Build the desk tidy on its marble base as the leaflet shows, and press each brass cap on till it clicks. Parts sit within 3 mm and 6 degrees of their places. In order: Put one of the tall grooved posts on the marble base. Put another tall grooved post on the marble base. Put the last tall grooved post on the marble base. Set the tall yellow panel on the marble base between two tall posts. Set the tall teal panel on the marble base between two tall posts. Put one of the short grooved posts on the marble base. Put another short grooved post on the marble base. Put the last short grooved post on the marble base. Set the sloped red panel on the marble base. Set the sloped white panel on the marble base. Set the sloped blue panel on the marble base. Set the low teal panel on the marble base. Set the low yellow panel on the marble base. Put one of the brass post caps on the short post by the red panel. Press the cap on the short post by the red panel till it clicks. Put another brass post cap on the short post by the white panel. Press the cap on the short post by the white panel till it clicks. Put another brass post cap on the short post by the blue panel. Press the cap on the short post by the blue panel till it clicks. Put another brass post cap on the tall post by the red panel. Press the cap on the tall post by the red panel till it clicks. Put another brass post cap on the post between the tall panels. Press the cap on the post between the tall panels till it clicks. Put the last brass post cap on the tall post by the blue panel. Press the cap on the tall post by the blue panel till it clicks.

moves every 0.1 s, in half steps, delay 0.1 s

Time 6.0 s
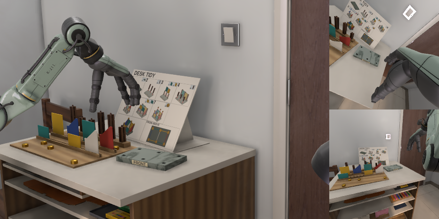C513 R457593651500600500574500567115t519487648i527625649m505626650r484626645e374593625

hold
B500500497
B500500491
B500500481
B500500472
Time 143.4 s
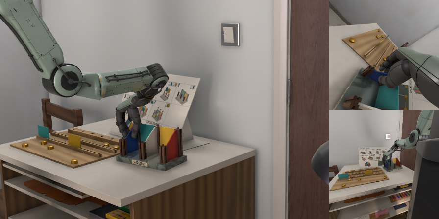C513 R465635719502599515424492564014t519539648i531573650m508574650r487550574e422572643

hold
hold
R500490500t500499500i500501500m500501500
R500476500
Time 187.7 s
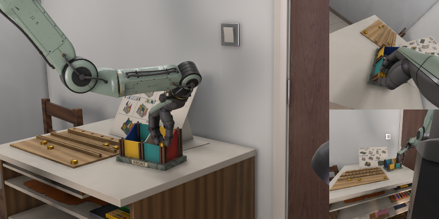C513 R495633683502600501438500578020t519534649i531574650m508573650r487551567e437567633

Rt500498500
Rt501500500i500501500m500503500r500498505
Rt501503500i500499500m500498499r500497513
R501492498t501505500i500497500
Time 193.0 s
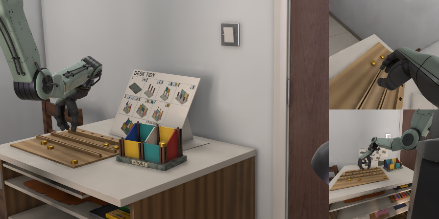C513 R405634746501600499423501563030t520532649i531581650m508581650r487548579e398576652

R416524561502494501500
R419524558502494501500
R428524554
R444522543502496501500
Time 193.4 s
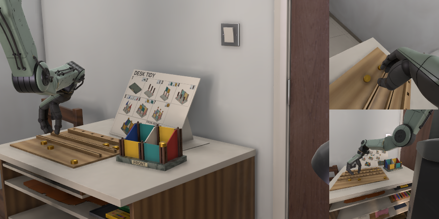C513 R383640761500600500420501560030t520532649i531581650m508581650r487548579e394571663

R461518530
R480514516
R493510506
R501506502500500500500
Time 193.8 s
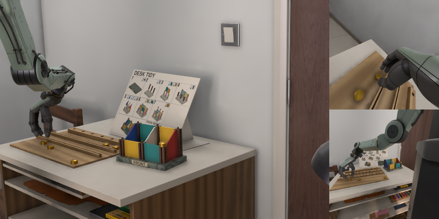C513 R374644767500600500419500558030t520532649i531581650m508581650r487548579e391567671

hold
hold
hold
hold
R502508499
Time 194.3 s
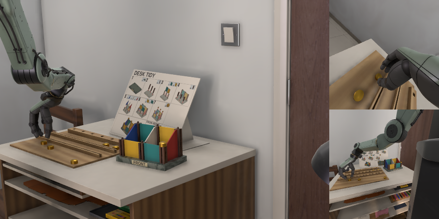C513 R374645768500600500419500558030t520532649i531581650m508581650r487548579e392566672

R502518499
R502526499
R502528499t500502500i500499500m500498500
R502522499t500505500i500496500m500495500
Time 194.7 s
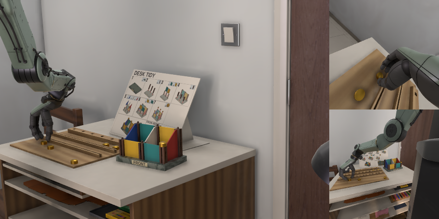C513 R374649768500600500419500558030t520532649i531581650m508581650r487548579e392566673

R500512500
R500506500t500504500i500496500m500495500
Rt500504500i500496500m500495500
Rt500504500i500496500m500495500
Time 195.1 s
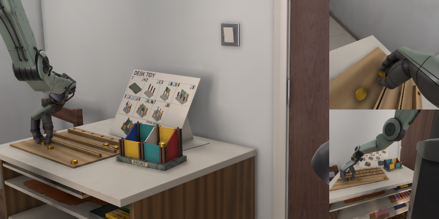C513 R375651768500600500419500558022t520535649i531577650m508576650r487548579e392564674

Rt499500500i500501500m500495500
Rm500498500
Rt500508498i499496499m500498499r500500499
Rt501516496i499492498m500495497r500500497
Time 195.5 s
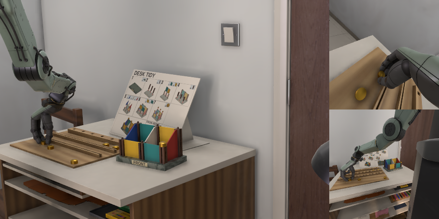C513 R374651768500600500419500558020t520535649i531577650m508572650r487548579e392564675

Rt501521494i499490498m499493497r500500496
R499502498
R499494498m499494497r500500497
R499482498i498490497r500500497
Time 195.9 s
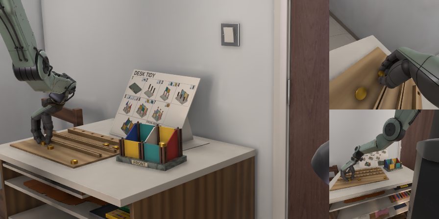C513 R375651768500600500419500558015t519538648i531575650m508570649r487548576e392565674

R507462496502502499500t502511497i498492497m500496498r500500497
R518448491500504500500r500501497
R536442481500510500500t502512497r500501497
R553442475500514500500t501515496i499490497r500501497
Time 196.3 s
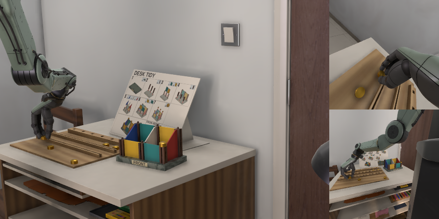C513 R376644767500600500419500559015t520538648i531576650m507570649r487548572e392568670

R571452465500520500500t502516495i499489497m500495498r500501497
R589460460498524501500t502517495i498489497m500494498
R594466457498524501500r500501498
R596466456500526500500r499502499
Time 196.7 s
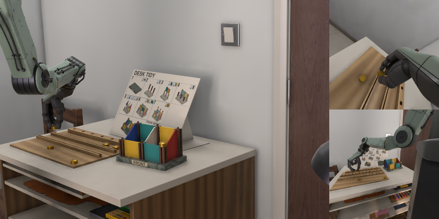C513 R391633760500600501429500570015t520539648i531576650m508570649r487550569e395573658

R595466454500526500500
R593466455498526499500
R596466456498526499500
R596468456498524499500
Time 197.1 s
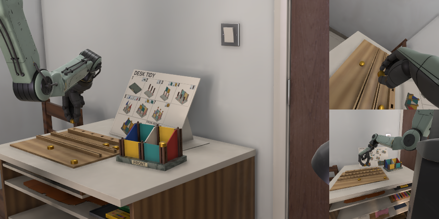C513 R412625750500600501444499583015t520539648i531576650m508570649r486552568e399577649

R592472457498524501500
R590478458500524500500
R594482457499524498500
R598484456499526498500
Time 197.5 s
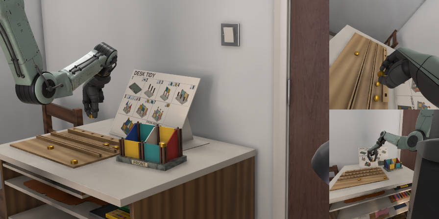C513 R432619741500600501460499592015t520539648i531576650m508570649r486552568e403578644

R600488455498526499500
R599494453498526499500
R600494455499526498500
R600494455500526500500
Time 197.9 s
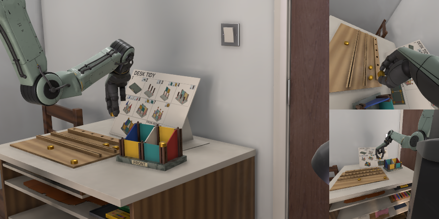C513 R453617731500600501478499598015t520539648i531576650m508570649r486552568e408578641

R599494453500526500500
R597494454499524498500t502514496m500496498
R590498458498522499500t502516495m500495498
R581506462498520499500t502517495i498488496
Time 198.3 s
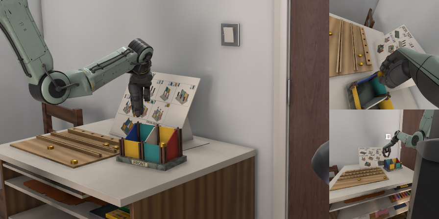C513 R475615721500600501498499600015t520539648i531576650m508570649r486552568e415576639

R563512472499516498500
R541516482499512498500
R520516490
R507514496499502498500
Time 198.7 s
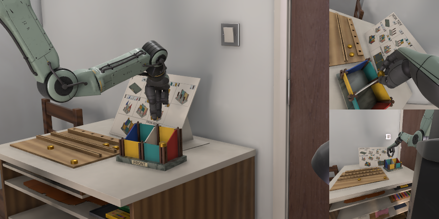C513 R489618715500600500510500599015t520538649i531576650m508570649r486552568e420575638

R502508499t502514496i499490497m500496499
Rt502511497i499491497m500498499
R498502501
hold
